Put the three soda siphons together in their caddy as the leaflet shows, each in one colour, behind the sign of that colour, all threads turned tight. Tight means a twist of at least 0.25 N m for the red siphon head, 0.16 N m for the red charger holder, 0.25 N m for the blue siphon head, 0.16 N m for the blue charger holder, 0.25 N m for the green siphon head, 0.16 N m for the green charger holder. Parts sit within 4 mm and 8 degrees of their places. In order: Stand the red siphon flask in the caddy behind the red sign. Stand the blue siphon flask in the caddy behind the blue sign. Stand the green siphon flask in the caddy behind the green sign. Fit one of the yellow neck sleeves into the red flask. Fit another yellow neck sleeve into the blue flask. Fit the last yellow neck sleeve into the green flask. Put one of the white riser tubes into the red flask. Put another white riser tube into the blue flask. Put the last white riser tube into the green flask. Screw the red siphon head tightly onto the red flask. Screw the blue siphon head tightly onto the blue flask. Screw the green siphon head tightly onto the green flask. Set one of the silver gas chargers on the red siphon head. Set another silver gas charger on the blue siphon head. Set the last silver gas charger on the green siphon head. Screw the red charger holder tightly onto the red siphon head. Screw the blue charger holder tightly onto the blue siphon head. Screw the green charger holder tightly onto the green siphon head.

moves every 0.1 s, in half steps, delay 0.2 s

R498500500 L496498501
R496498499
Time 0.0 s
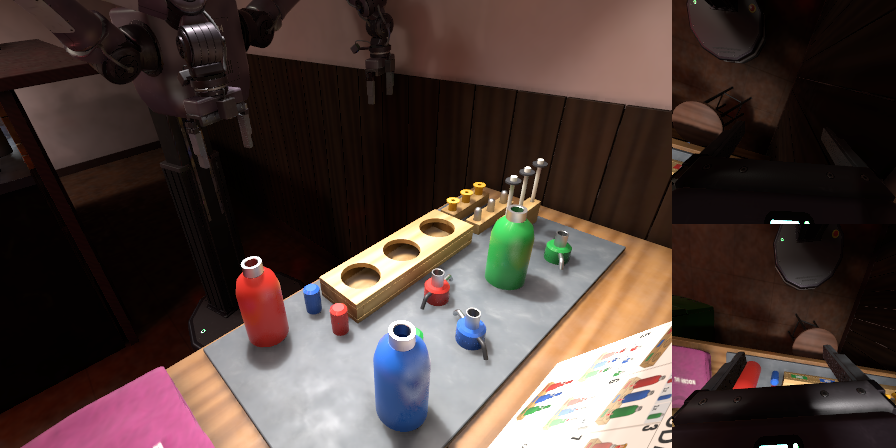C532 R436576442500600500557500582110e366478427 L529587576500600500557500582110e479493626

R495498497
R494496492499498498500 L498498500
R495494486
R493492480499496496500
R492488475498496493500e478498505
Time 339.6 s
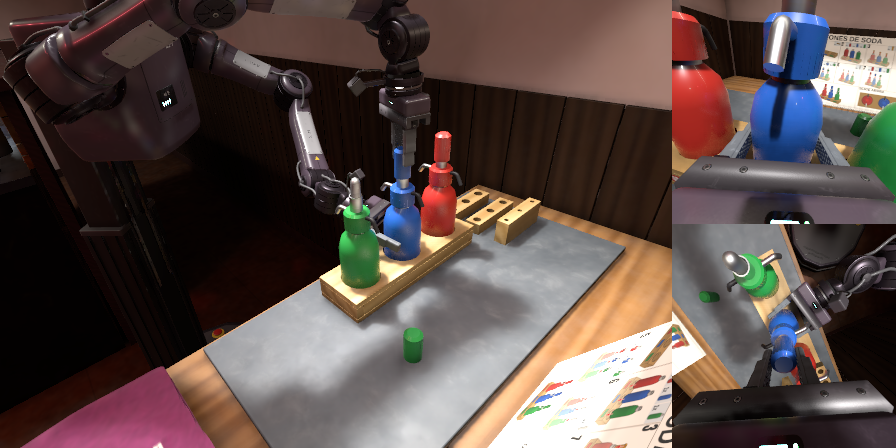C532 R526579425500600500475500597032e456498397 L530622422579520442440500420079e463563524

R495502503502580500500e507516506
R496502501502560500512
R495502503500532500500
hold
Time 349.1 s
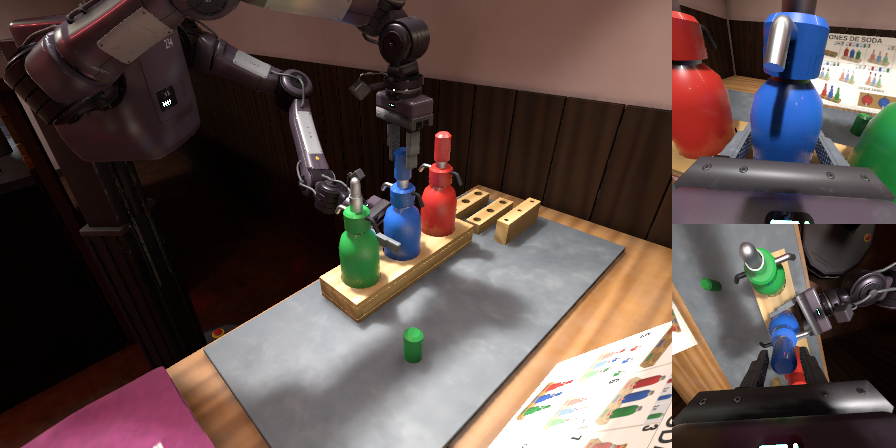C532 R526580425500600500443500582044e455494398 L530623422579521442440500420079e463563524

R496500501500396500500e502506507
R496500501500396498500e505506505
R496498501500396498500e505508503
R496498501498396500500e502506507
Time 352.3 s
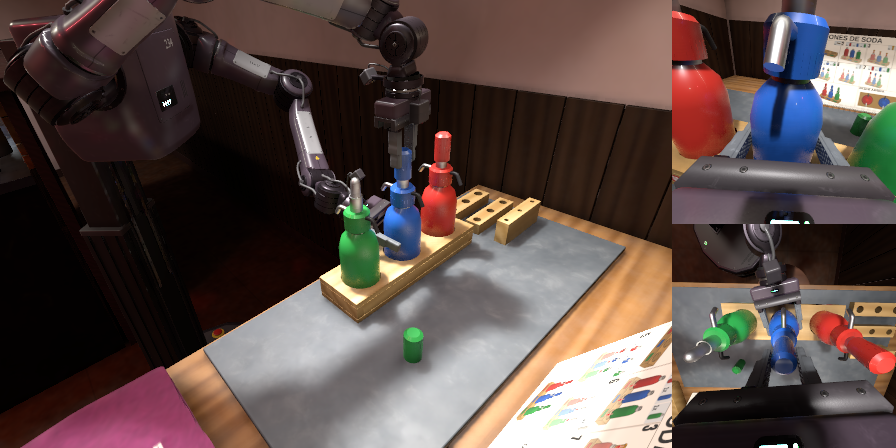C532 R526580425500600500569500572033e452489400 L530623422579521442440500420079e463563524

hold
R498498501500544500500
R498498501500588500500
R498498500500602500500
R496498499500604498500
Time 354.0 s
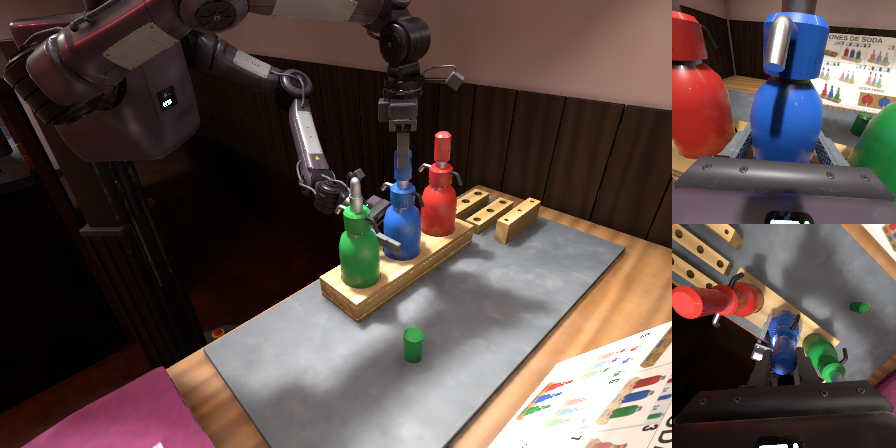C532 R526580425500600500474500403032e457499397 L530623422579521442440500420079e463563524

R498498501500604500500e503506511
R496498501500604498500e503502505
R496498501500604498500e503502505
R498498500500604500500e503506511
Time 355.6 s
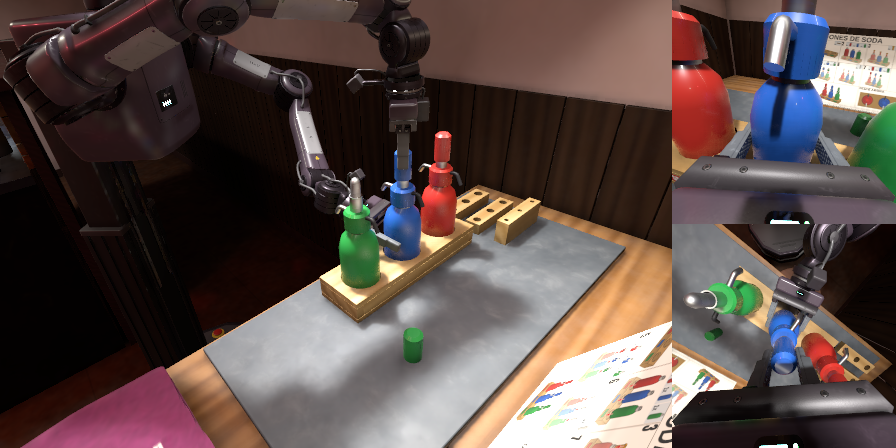C532 R526580425500600500521500598032e457500396 L530622422579521442440500420079e463563524

hold
hold
hold
R496500501500492500500
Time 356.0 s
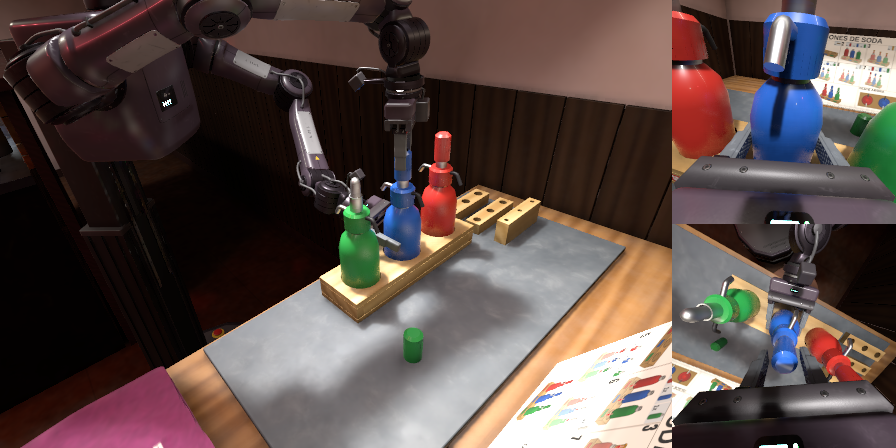C532 R526580425500600500531500595044e457501396 L530622422579521442440500420079e463563524

R496500501500454500500
R498500501500416500500
R497498503500398500500e494482517
R496498501500396500500
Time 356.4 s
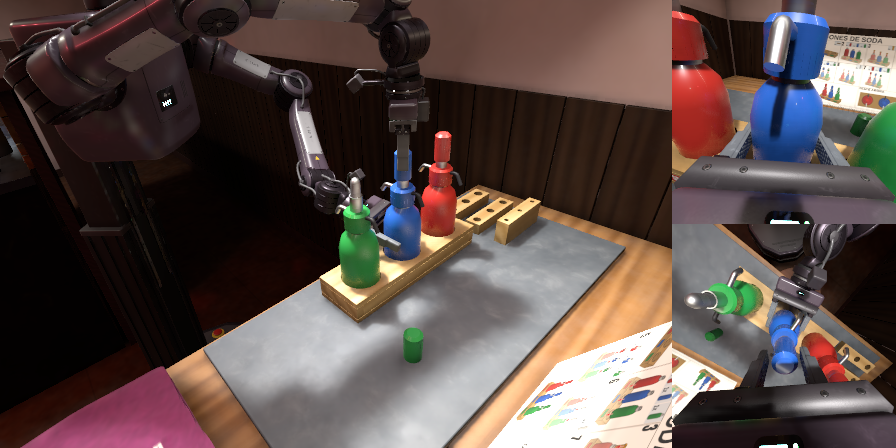C532 R526580425500600500507500600044e457500396 L530622422579521442441500420079e463563524

R496498501500396500500
R496500501500396500500e498494510
R496498501500396498500e502500507
R496500499498396500500e502506507
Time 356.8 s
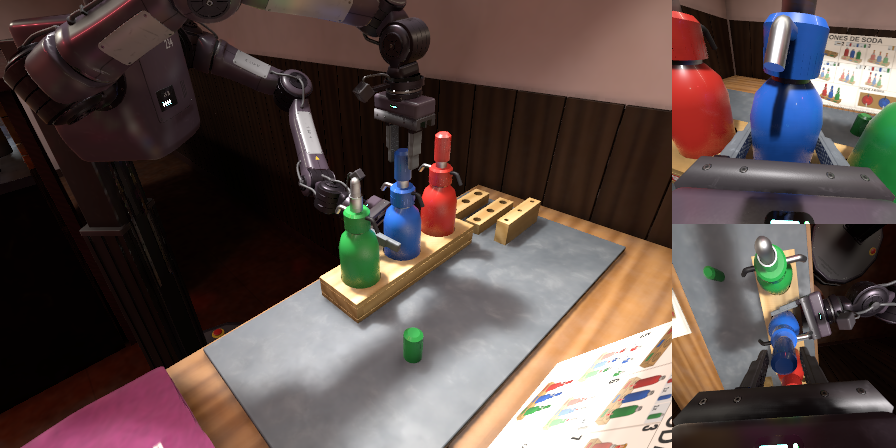C532 R526580425500600500433500574044e455495398 L530622422579521442440500420079e463563524

R498500500498396500500e504508509
R498498501500396500500e502506507
R498498501500396500500e502506507
R496498501500396500500e502506507
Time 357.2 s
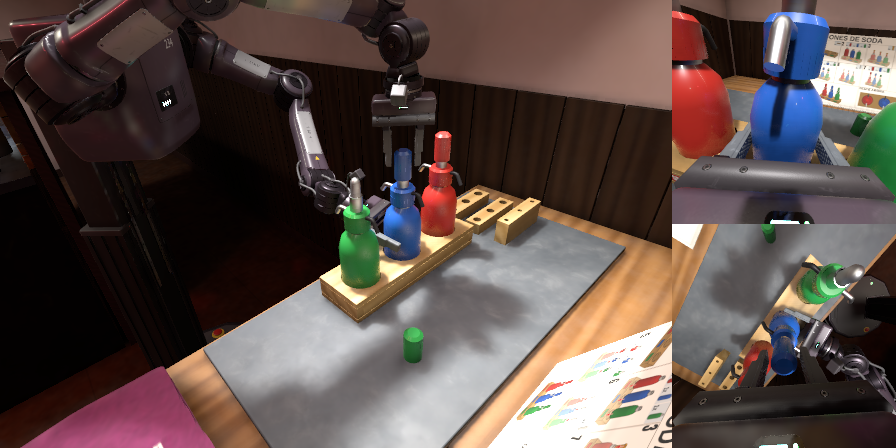C532 R526580425500600500400500503044e455495398 L530622422579521442440500420079e463563524

R496500501500394500500e504506507
R498500501500394500500e504508507
R498498501500396500500e504508509
R496498501500396500500e502506507
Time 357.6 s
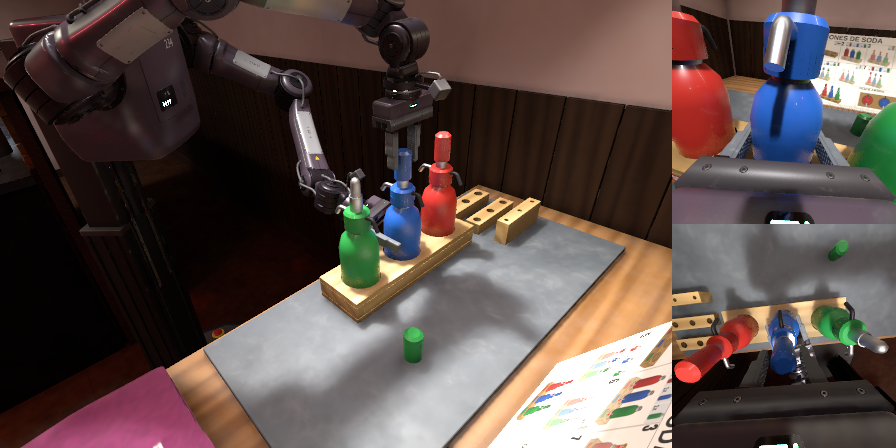C532 R526580425500600500429500430044e455494398 L530622422579521442440500420079e463563524

R496498501500396498500e505506505
R498500501500396498500e503506505
R498500500498396500500e504508509
R496498501498396500500e504506509
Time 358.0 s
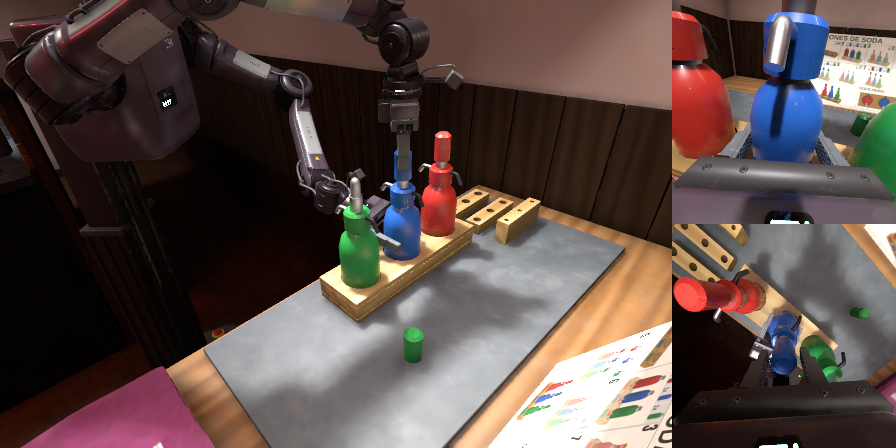C532 R526580425500600500501500400044e455494398 L530623422579521442440500420079e463563524

R496498501500396500500e503506505
R498498500500394500500e504506509
R498498501500394500500e504506509
R496500501500396500500e504508507
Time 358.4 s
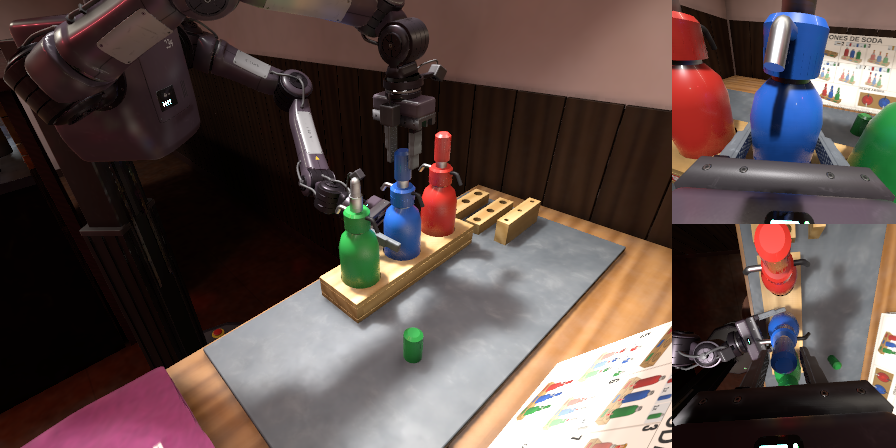C532 R526580425500600500573500431044e455494397 L530623422579521442440500420079e463563524

R496500501500396500500e504508507
R498500501500396500500
R498498501500396500500
R496496501500398500500
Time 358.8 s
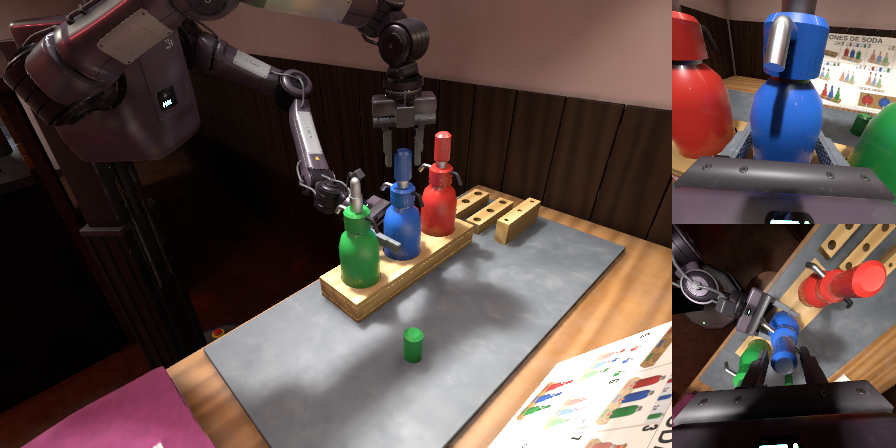C532 R526580425500600500600500505044e455495398 L530623422579521442441500420079e463563524

R496498501500416500500
R498500501500438500500
R498500501500466500500
hold
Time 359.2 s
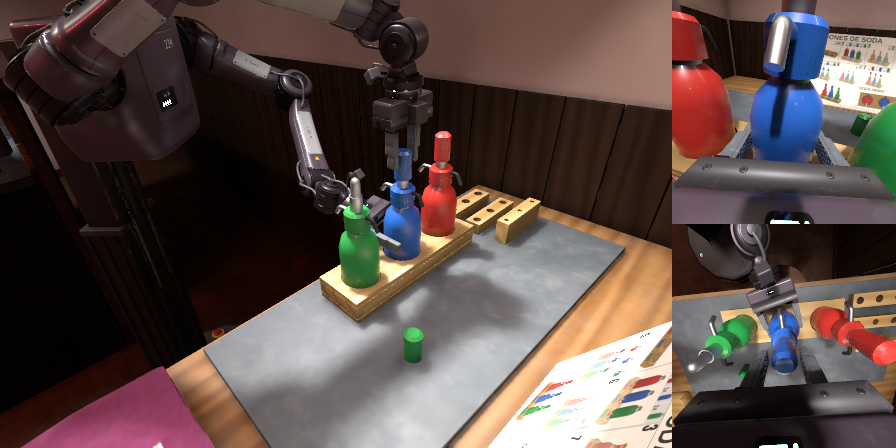C532 R526580425500600500574500568044e453490400 L530623422579521442440500420079e463563524

hold
R498498501498500500478
hold
hold
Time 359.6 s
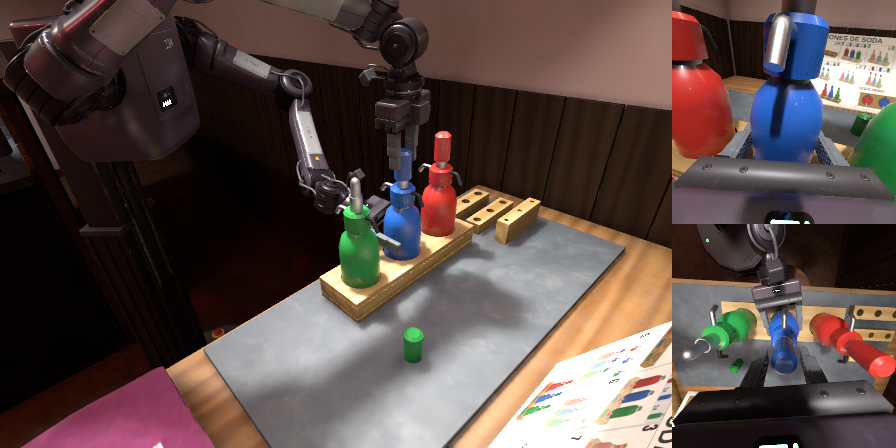C532 R526580425500600500567500575044e452489401 L530623422579521442441500420079e463563524

hold
hold
hold
hold
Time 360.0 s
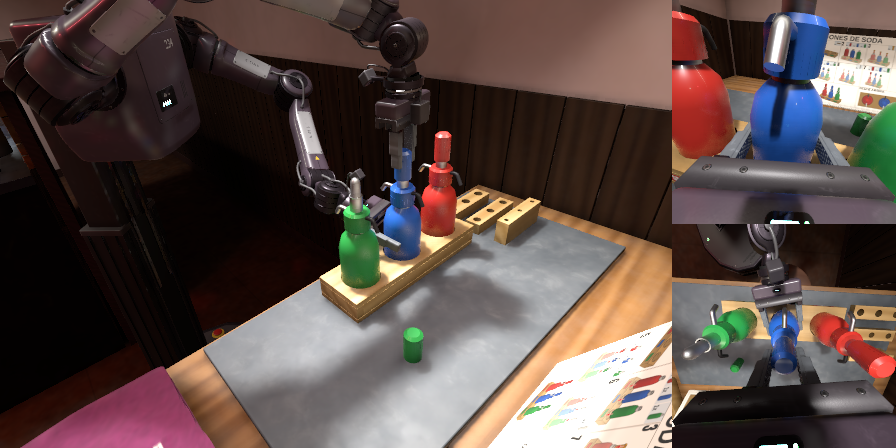C532 R526580425500600500567500575032e452489401 L530622422579521442440500420079e463563524

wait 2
R496500501500544498500
R496500501500588498500
R498500500502602500500e519536490
R498500500502604500500
R498500501500604498500
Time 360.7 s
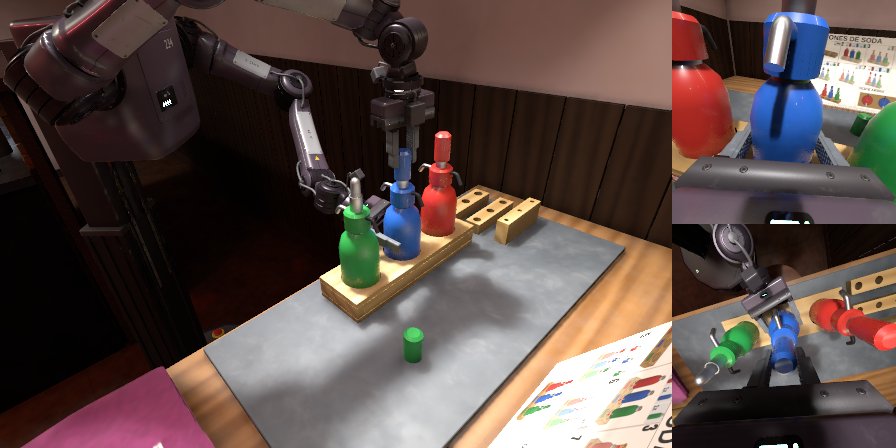C532 R526580425500600500591500540032e453491400 L530622422579521442440500420079e463563524

R496500501500604498500
R498500500500602498500
R498500500500602500500e506520501
R498500501500604500500e503512505
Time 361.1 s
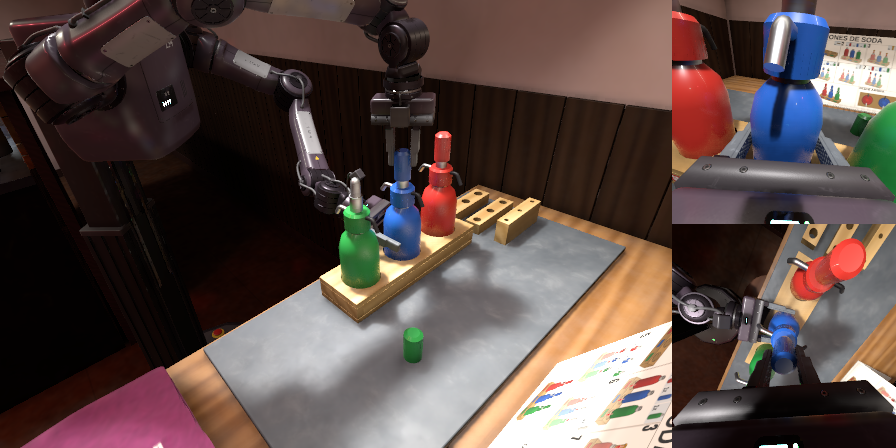C532 R526580425500600500593500462032e456497397 L530622422579521442440500420079e463563524

R496500501500604498500e503506503
R498500501500602498500e504506507
R498500501500602500500e503506511
R498500501500604500500e502506507
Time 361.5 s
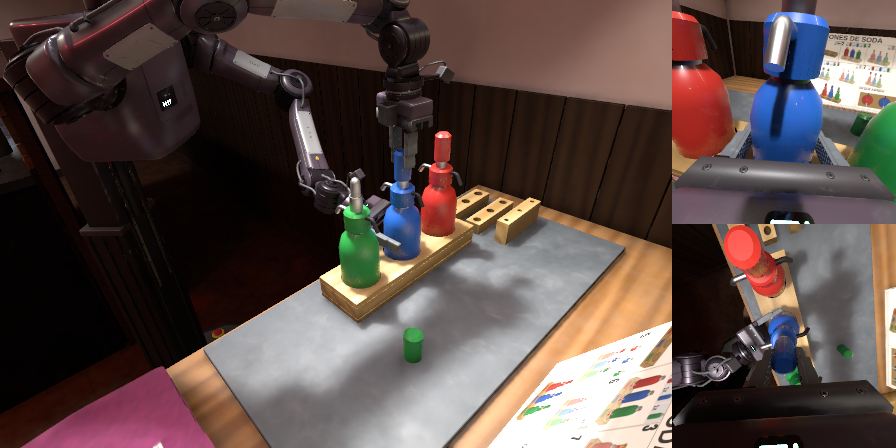C532 R526580425500600500538500408032e457499396 L530623422579521442440500420079e463563524

R496500501500604500500e503506505
R496500499500602500500e503508505
R496500499500602500500e502506507
R496500501500604500500e502504509
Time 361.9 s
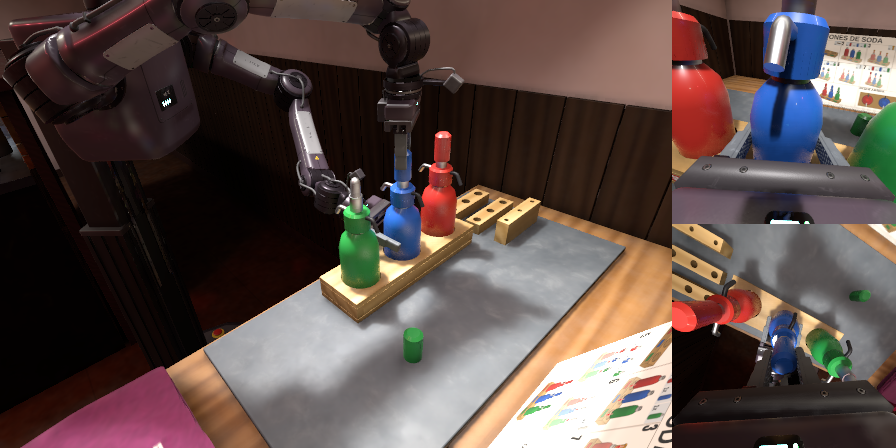C532 R526580425500600500470500405032e457499396 L530623422579521442440500420079e463563524

R498500501500604500500e502502511
R498500501500604500500e504508509
R496500501500602500500e504508507
R496500499500604500500e502504507
